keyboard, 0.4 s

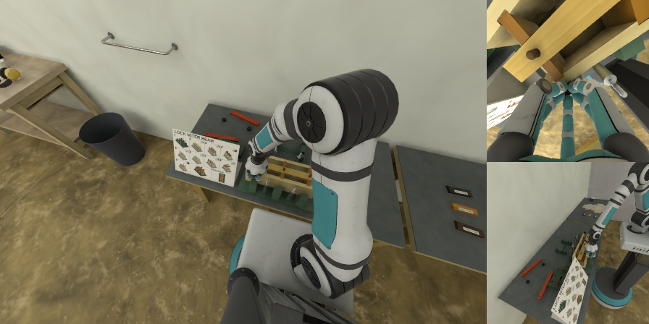R 62 769 377, 0 100 1, -32 1 -95, 14, tips 0 -14 147, 13 -4 146, 9 12 147, -9 12 147, -13 -4 146. Base. Camera 949, 0 86 51, 100 0 0

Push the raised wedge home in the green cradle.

> a1 r27 w7 z14 thumb 0 -8 0 index 10 -5 -1 middle 1 4 -1 ring -2 4 -2 little -6 -2 -1
